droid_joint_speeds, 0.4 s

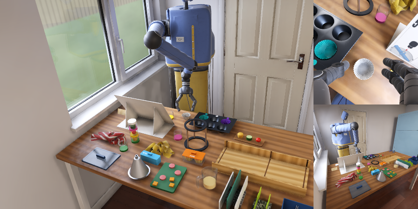R joints 99 -4 -134 133 -73 -44 -52, 522 6 87, 50 0 -87, 15 -99 9, 84, tips 0 -53 176, 15 53 178, -15 53 178. Torso joints 848. Base. Camera 2336 229 1132, -85 -21 -47, -19 98 -10

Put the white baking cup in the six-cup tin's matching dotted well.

[-0.16, -0.02, -0.11, -0.15, 0.08, -0.13, -0.09, 0.45, 0.000, -0.004, 0.000, 0.000, 0.002, 0.000, 0.000, -0.003, 0.000, -0.002, 0.000, 0.000, 0.000]
